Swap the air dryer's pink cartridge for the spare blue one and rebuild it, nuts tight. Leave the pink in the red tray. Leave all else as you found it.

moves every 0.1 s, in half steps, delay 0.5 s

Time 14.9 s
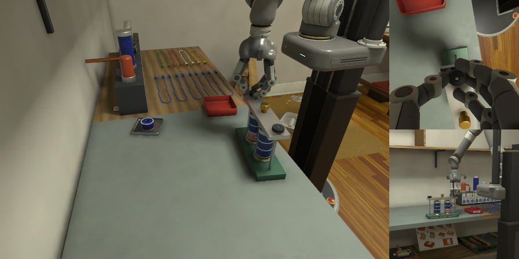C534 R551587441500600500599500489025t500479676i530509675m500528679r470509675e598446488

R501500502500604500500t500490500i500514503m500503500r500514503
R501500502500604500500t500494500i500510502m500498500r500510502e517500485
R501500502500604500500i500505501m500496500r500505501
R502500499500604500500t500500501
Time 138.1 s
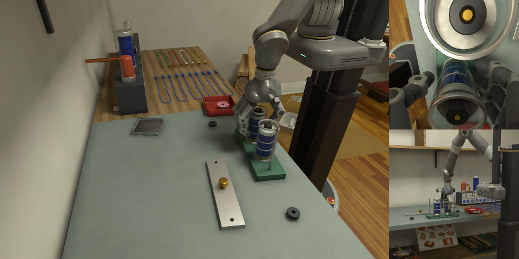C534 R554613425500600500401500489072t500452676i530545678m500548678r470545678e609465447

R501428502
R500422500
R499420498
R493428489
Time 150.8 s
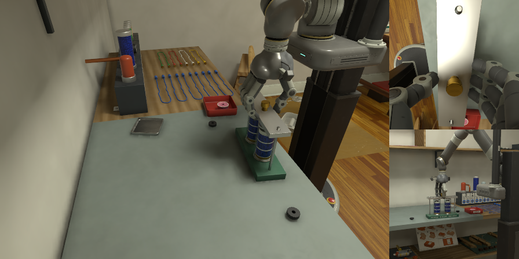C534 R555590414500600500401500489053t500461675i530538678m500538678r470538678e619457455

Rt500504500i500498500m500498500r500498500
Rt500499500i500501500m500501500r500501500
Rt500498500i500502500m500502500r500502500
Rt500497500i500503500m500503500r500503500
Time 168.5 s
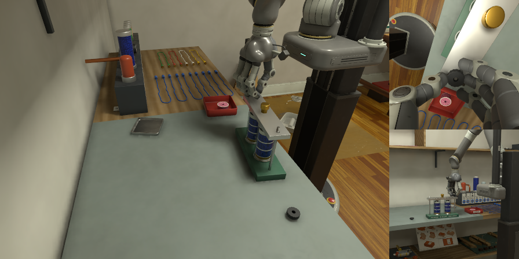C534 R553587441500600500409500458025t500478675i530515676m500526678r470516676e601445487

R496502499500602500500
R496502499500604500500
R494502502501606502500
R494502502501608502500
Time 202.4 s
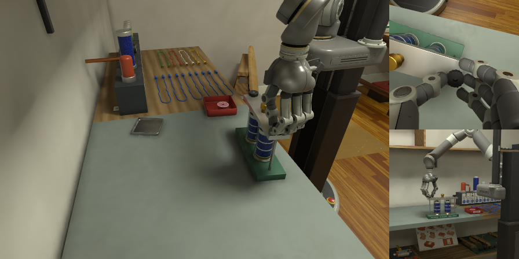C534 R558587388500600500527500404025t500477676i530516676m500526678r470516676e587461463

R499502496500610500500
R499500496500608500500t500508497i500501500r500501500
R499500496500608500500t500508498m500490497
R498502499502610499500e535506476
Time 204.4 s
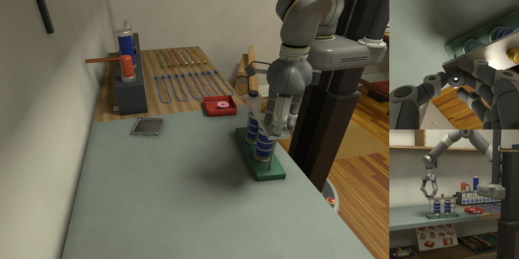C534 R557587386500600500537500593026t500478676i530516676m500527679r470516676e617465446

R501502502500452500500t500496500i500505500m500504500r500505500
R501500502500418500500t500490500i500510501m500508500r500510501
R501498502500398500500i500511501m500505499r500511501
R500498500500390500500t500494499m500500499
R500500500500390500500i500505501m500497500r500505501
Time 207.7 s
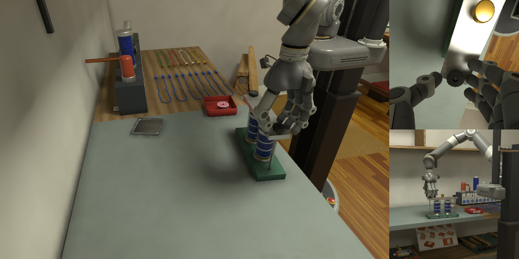C534 R557587387500600500589500546042t500467676i530531678m500532678r470531678e574465469

Rt500504500i500495500m500494500r500495500
R500500500500504500500t500511500i500488500m500488500r500489500
R500500500500508500500t500502500i500499500m500499500r500499500
R498498499500520500500t500503499i500500499m500499499r500500499
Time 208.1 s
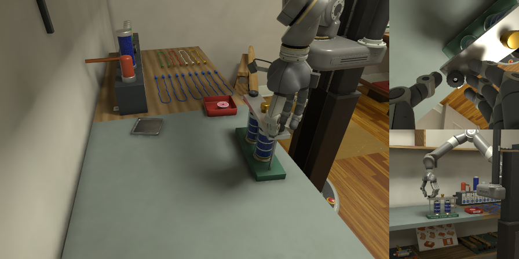C534 R557587387500600500560500580042t500467676i530531678m500532678r470531678e570467471

R498500499500538500500t500506498i500500499m500496498r500499499
R498500501500566500500t500512496i500495498m500492497r500494498
R499500502500592500500
R500498500500602500500t500510497i500493499m500489498r500493499
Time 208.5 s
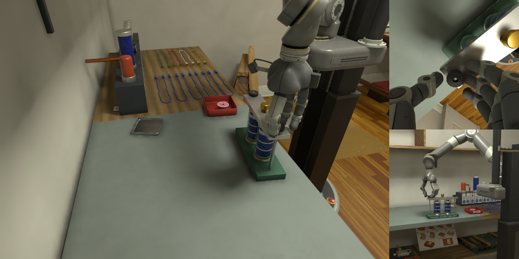C534 R558587387500600500560500580033t500470676i530527678m500527679r470526678e570467470

R501498502500604500500
R501498502500604500500t500509497m500488497
R502498501500604500500t500510497i500497500m500487497r500497500
R502500499501604502500
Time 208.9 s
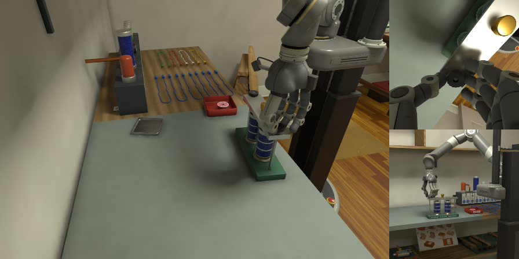C534 R557587387500600500582500558027t500477674i530524677m500527678r470524677e572466469

R502500499501604502500t500511497
R502500499500606500500i500498500m500487497r500498500
R502500499500608500500t500512496
R501500498500610500500t500513496m500486497
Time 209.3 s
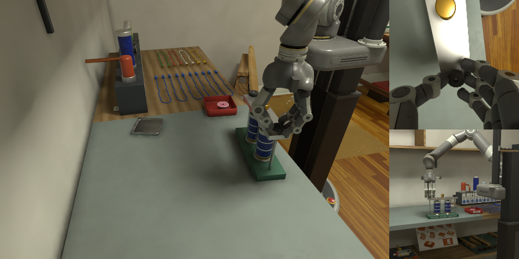C534 R557587387501600500598499482025t500478674i530518676m500527678r470517676e578464467

R501500498500610500500m500486496r500499499
R501500498500608500500
R501500496501608502500i500499500
R501500496501610502500
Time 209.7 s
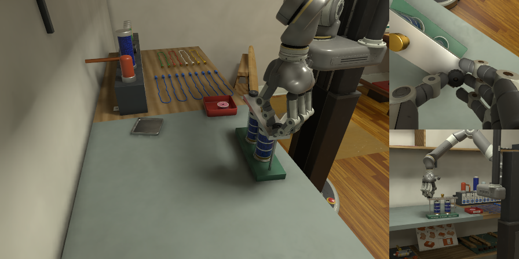C534 R557587388500600500555500417025t500478675i530516676m500526679r470515676e584462464

R501500496500610500500
R499502496500610500500e534500480
R499502496500608500500t500512496i500501500m500487496r500501501
R499500496501608502500t500511496
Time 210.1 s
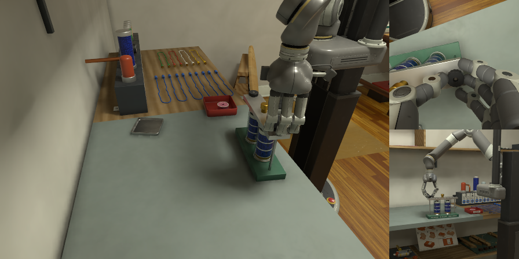C534 R558587388501600500475500403025t500478675i530515676m500526679r470513675e590461461

R497502497501610502500
R497502497500610500500
R495500497500610500500
R495502497500610500500
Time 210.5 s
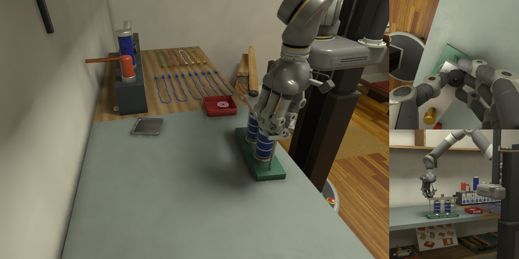C534 R558587387501600500411501455025t500478675i530514676m500526679r470513675e597460458

R496502499501608502500
R496500499501608502500
R496502499500608500500
R496502501500610500500
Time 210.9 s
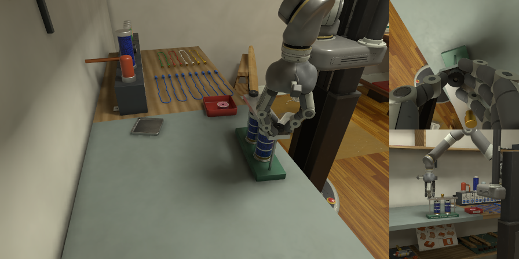C534 R558587387500600500407500536025t500478675i530515676m500526679r470514676e603461454

R496500501500608500500
R498500501500576500500
R499500502500532500500
Rt500509497
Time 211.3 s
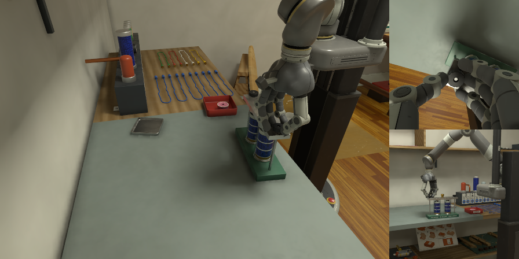C534 R558587386500600500464500593025t500478675i530515676m500527679r470514676e610463450

hold
Rt500508497m500487497
Rt500504499m500494499
R501500502500498500500t500499500m500501500
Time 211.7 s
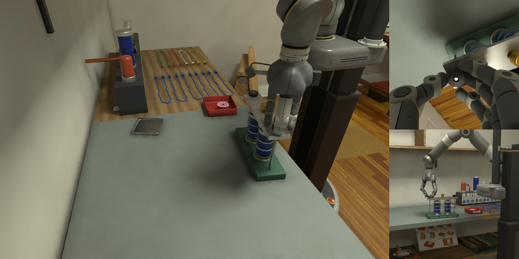C534 R557587386500600500536500593025t500478675i530515676m500527679r470514676e616465446

R501500502500490500500t500498500i500502500m500502500r500502500
R501502502500478500500t500497500i500504500m500503500r500504500
R501502502500448500500t500497499i500505500m500504499r500505500
R502500501500414500500t500491500i500512501m500507499r500513501
R501498502500396500500t500490500i500511501m500502499r500512501
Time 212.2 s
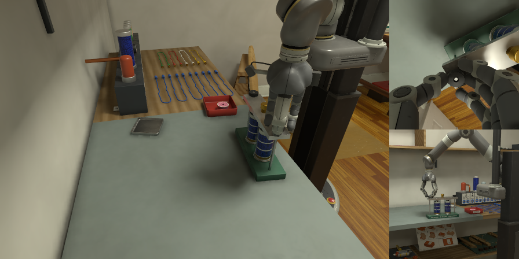C534 R557587386500600500539500592026t500478675i530515676m500527679r470514676e616465445

R500498500500392500500t500493501i500509502r500510502
R502500499500392500500i500505501r500505501
R502500499500392500500t500500501
R501498502499392498500m500499500
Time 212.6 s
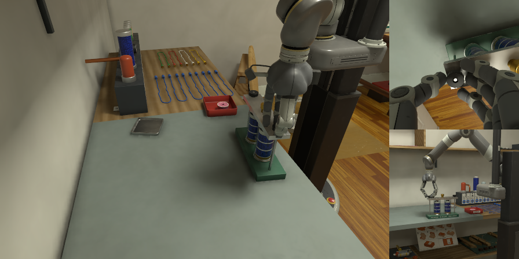C534 R558588387500600500510500600034t500474675i530519676m500531679r470519676e614464447

R499498502499392498500r500501500
R499500502500392500500
R501500502500392500500
R502500499499392498500
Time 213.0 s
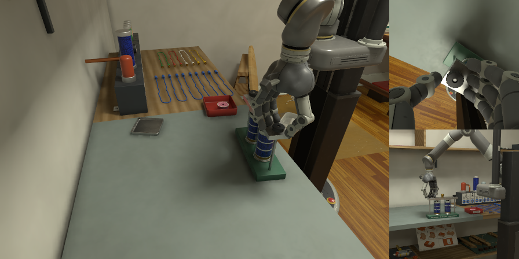C534 R558587387500600500433499574043t500466676i530530678m500533678r470530678e608462451

R500500500499394498500
R499500502500394500500
R499500502500392500500
R501500502500390500500
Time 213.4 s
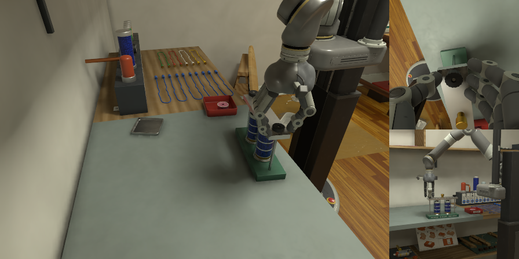C534 R558587387500600500400500500042t500467676i530531678m500532678r470531678e601461455

R498500501500392500500
R498500501500392500500
R498498501500392500500
R500498500500392500500
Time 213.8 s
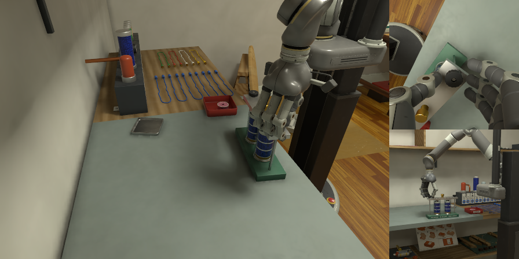C534 R558587387500600500432500426042t500467676i530531678m500532678r470531678e594460459

R500500500500392500500e478506510
R500502500502392499500
R500500500502392499500
R498500499500394500500
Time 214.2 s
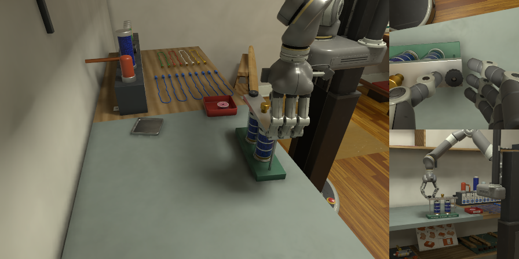C534 R558587387500600500510500400042t500467676i530531678m500532678r470531678e588461462

R498500501500396500500
R500500500500398500500
R502500499499398498500
R500500500499398498500
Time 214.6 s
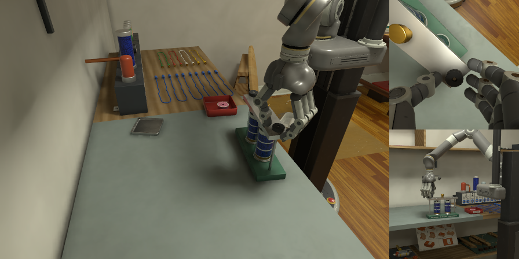C534 R558587387500600500580500440042t500467676i530531678m500532678r470531678e582462465

R500500500500398500500e465518516
R502500499500416500500e457522518
R500500500500458500500
hold
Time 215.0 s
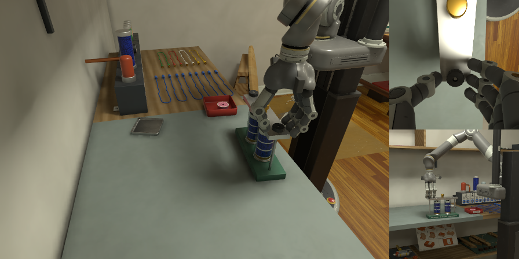C534 R557587387500600500599500516042t500467676i530531678m500532678r470531678e576464468

hold
hold
hold
R500500500500502500500t500509500i500493500m500492500r500493500
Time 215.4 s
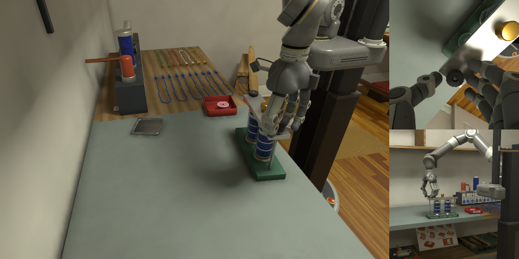C534 R557587387500600500567500574042t500467676i530531678m500532678r470531678e568468471

R500500500500506500500t500502499i500500501m500499500r500499500
R500500500500518500500t500506498i500498499m500497499r500497499
R498498501500534500500t500510497i500495499m500495499r500495499
R500498500500564500500t500516495i500491498m500491498r500491498
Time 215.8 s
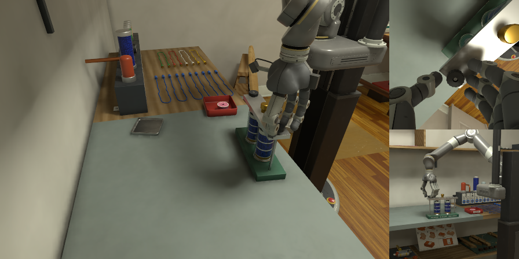C534 R557587387500600500567500575042t500467676i530531678m500532678r470531678e568468472

R498500501500592500500
R501500502500602500500t500511497i500494499m500491498r500494499
R501500502500604500500m500489497
R502500501500604500500t500510497i500497500r500497500
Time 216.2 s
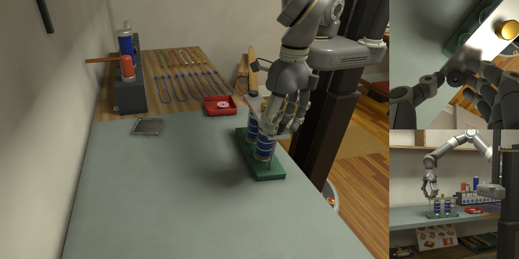C534 R557587387500600500574500567033t500472675i530528678m500528678r470528678e568468471

R502500501500604500500t500511497m500488498
R502500501500604500500m500488497
R504500499500604500500t500512496i500498500m500487497r500498500
R504500499500604500500
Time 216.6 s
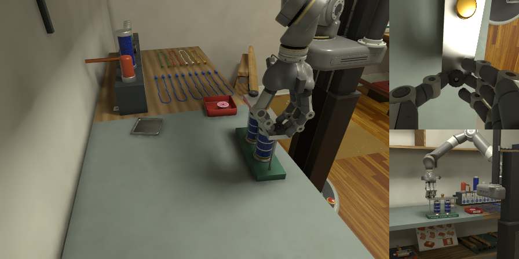C534 R557587387500600500600500505025t500478674i530519676m500527678r470519676e572466469

R503500497500604500500
R503500497501604502500
R503500495501604502500
R503500495500604500500
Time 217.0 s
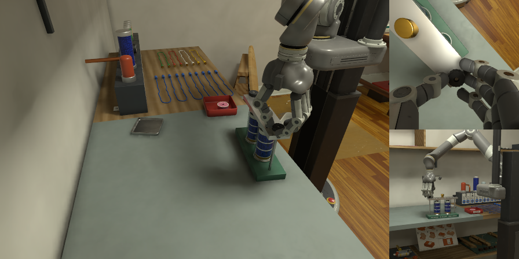C534 R557587388500600500573500432025t500479675i530517676m500527678r470517676e578463467

R501500496500606500500
R500502494500608500500
R500500494498610501500
R498500494498610501500
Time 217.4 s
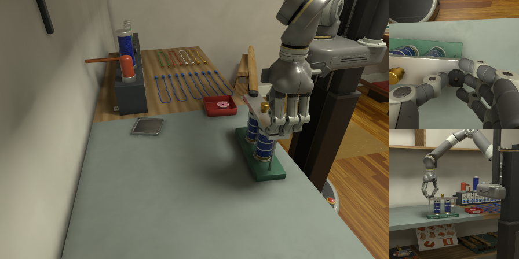C534 R558587388500600500502500400025t500478675i530516676m500527678r470516676e584461464

R498502494500610500500
R497500495501610502500
R497500495501610502500
R495502497500608500500
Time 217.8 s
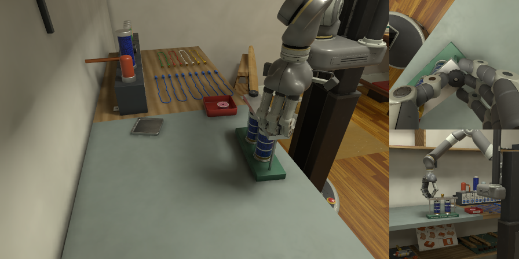C534 R558587388500600500428501430025t500478675i530516676m500527678r470516676e590461461

R495502497500608500500t500513496i500499500m500486497r500499500
R495500497500610500500
R496500499500610500500
R494502502500608500500m500484496
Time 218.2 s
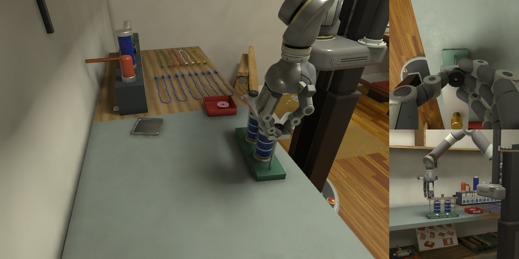C534 R559587387500600500400500508025t500478675i530516676m500527679r470515676e597460457

R494502502501610502500t500510496m500486496
R495502503502610501500t500509497i500501500m500487496r500501500
R497502503500608500500t500508498m500488497
R497502503500588500500r500502501
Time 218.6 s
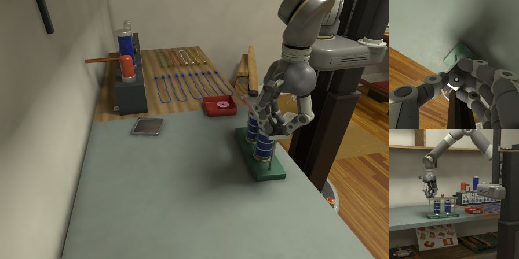C534 R558587386500600500439500579025t500479675i530515676m500528679r470515676e603461454

R499502502500544500500i500501501m500487497
Rt500508498m500488497
R501502502500500500500t500507497i500501500m500489497r500501500
Rt500506498i500501500m500490497
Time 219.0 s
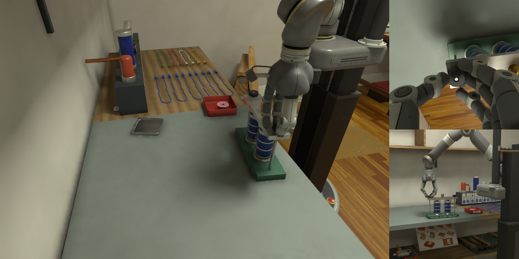C534 R558587386500600500518500598025t500479675i530515676m500527679r470515676e610463449

Rt500503499m500494499
Rt500501500i500500501m500499500
R501502504500492500500t500499500i500501500m500501500r500501500
R501502504500480500500t500498500i500502500m500503500r500503500
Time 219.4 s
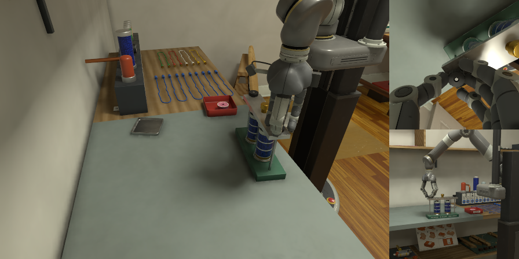C534 R557587386500600500547500588025t500479676i530517677m500527679r470516677e613464447

R501502502500456500500t500497500i500504500m500504500r500504500
R501502502500422500500t500493500i500509501m500506500r500508501
R501500502500396500500t500489499i500511500m500506499r500511501
R500500500500388500500i500509500
R500500500500388500500t500496500m500503499r500506501
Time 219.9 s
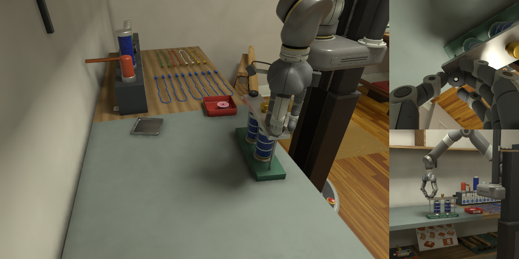C534 R557587386500600500543500590028t500477676i530517677m500528679r470517677e613464448

R502498499500388500500i500503500m500498499
R502498501500388500500m500496499
R501500502500392500500i500501501m500496500r500501500
R501500502500392500500
